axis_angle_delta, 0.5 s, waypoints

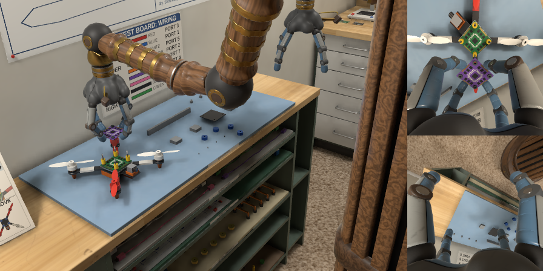R 602 -354 1061, 0 0 -100, 0 100 0, 195, tips 0 -110 179, 109 0 179, 0 109 179, -109 0 179. L 672 343 975, 0 0 -100, -38 92 0, 62, tips 0 40 179, 41 0 178, 0 -41 178, -41 0 178. Base. Camera -449 736 1598, 73 -47 -49, -55 -83 -3

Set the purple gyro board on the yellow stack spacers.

right position: -0.1 0.0 0.0; rotation: -0.38 -0.92 -0.05 0.1
left position: -5.9 2.4 -1.1; gripper: 4.8; thumb: 0.0 -0.4 -0.1; index: -0.5 0.0 -0.2; middle: 0.0 0.6 -0.2; ring: 0.6 0.0 -0.2
base: 0.0 0.0 0.0
